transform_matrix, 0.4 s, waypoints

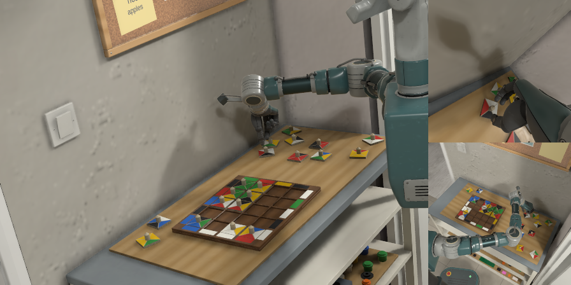R 525 -580 898, 0 0 -100, 3 -100 0, 27, tips 15 26 125, 24 68 126, 6 68 125, -10 40 66, -22 39 59. Base. Camera 43 1323 1691, 30 -88 -37, -95 -26 -16
matrix: 1.000 0.031 0.001 0.525 0.031 -1.000 0.005 -0.580 0.001 -0.005 -1.000 0.898; gripper: 0.027; thumb: 0.015 0.026 0.125; index: 0.024 0.068 0.126; middle: 0.006 0.068 0.125; ring: -0.010 0.040 0.066; little: -0.022 0.039 0.059
base: 0.000 0.000 0.000

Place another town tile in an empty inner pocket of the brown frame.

matrix: 1.000 -0.004 -0.003 0.525 -0.004 -1.000 -0.002 -0.589 -0.003 0.002 -1.000 0.890; gripper: 0.028; index: 0.024 0.067 0.125; little: -0.022 0.039 0.060
